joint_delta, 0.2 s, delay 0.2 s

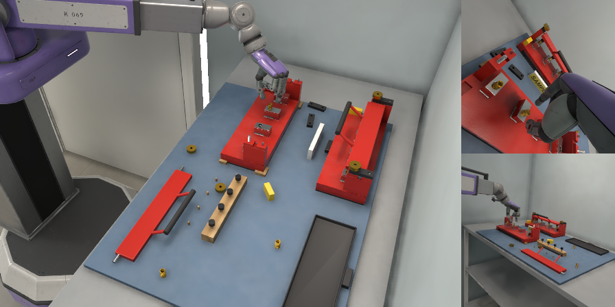R joints -32 84 137 -35 -60 34, 686 288 106, 2 -29 -96, 100 5 0, 13, tips 15 26 122, 15 71 123, 6 36 86, -9 32 78, -18 32 70. Torso joints 668. Base. Camera 1029 -627 820, -33 64 -69, 89 46 0

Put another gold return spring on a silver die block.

R516516496511495475492t500503500i500497500m500500501r500500499l501500501
